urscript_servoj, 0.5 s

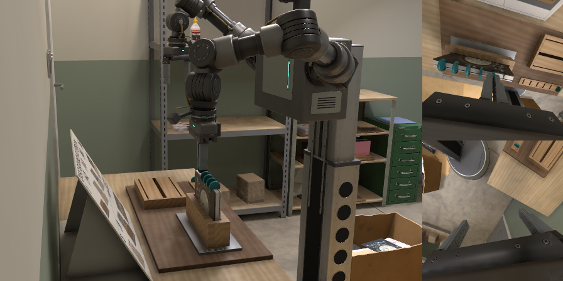R joints 137 32 -114 122 -72 34 -127, 431 -219 336, 0 0 -100, 82 57 0, 110. L joints 116 40 -126 91 -71 19 -48, 560 376 187, 0 0 -100, -10 -99 0, 4. Torso joints 779. Base. Camera 1042 1605 578, -37 -90 -24, -93 38 1
servoj([2.3869, 0.5502, -1.9814, 2.1264, -1.2486, 0.6015, -2.2201]) # right
rq_move(0) # right
servoj([2.0163, 0.7016, -2.1964, 1.5800, -1.2389, 0.3352, -0.8463]) # left
rq_move(246) # left
set_torso([0.779])
set_base([0.000, 0.000, 0.0000])

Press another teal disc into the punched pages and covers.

servoj([1.9970, 0.7034, -2.1960, 1.5808, -1.2263, 0.3201, -0.8429]) # left
rq_move(255) # left
set_base([0.000, 0.000, -0.0001])
